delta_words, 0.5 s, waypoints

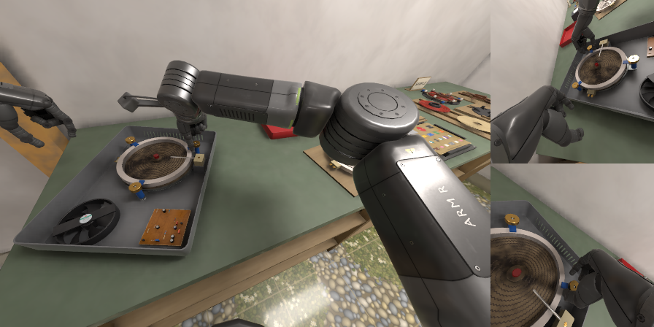R -146 316 401, 0 100 0, -24 0 97, 18, tips 14 24 124, 15 70 126, 6 44 74, -10 41 66, -21 39 59. L -436 256 318, 0 100 0, -70 0 -71, 27, tips 15 -18 125, 15 -76 126, 6 -44 75, -10 -40 66, -21 -39 59. Base. Head -12 28. Camera 386, 4 70 71, 100 -6 0

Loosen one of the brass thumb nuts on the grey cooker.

R left 3 away 15 cw 23 close 1t503500500i500500500m500499500r500500499l500499501 L right 95 down 24 away 75 ccw 11 close 1t500500500i500501500m500500500r500500500l500501500 B500500500
